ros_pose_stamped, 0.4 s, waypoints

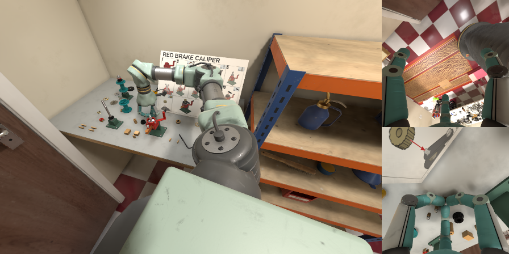R 454 -519 8, 0 0 -100, -28 96 1, 4, tips 0 -10 132, 9 5 133, -9 5 132. L 326 357 242, 0 0 -100, 0 -100 0, 142, tips 0 82 147, 71 -41 147, -71 -41 147. Base. Head -68 46. Camera 54 -76 502, 26 -65 -72, -93 -37 0
right_pose: {position: {x: 0.4542, y: -0.5189, z: 0.0078}, orientation: {x: 0.140, y: -0.990, z: -0.002, w: 0.001}}
right_gripper: {position: 0.0041}
right_thumb: {thumb_x: 0.0000, thumb_y: -0.0098, thumb_z: 0.1320}
right_index: {index_x: 0.0089, index_y: 0.0051, index_z: 0.1325}
right_middle: {middle_x: -0.0089, middle_y: 0.0049, middle_z: 0.1320}
left_pose: {position: {x: 0.3263, y: 0.3567, z: 0.2417}, orientation: {x: -1.000, y: 0.000, z: -0.002, w: 0.002}}
left_gripper: {position: 0.1421}
left_thumb: {thumb_x: 0.0000, thumb_y: 0.0820, thumb_z: 0.1466}
left_index: {index_x: 0.0711, index_y: -0.0411, index_z: 0.1465}
left_middle: {middle_x: -0.0711, middle_y: -0.0410, middle_z: 0.1465}
base: {forward: 0.0000, left: 0.0000, turn_left: 0.000}
head: {pan: -1.192, tilt: 0.800}

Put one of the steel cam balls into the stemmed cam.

right_pose: {position: {x: 0.4426, y: -0.5000, z: 0.0893}, orientation: {x: 0.004, y: -1.000, z: 0.001, w: 0.001}}
right_gripper: {position: 0.0000}
right_thumb: {thumb_x: 0.0000, thumb_y: -0.0077, thumb_z: 0.1305}
right_index: {index_x: 0.0047, index_y: 0.0033, index_z: 0.1300}
right_middle: {middle_x: -0.0059, middle_y: 0.0033, middle_z: 0.1306}
left_pose: {position: {x: 0.3265, y: 0.3568, z: 0.2417}, orientation: {x: -1.000, y: 0.000, z: -0.001, w: 0.001}}
head: {pan: -1.190, tilt: 0.800}
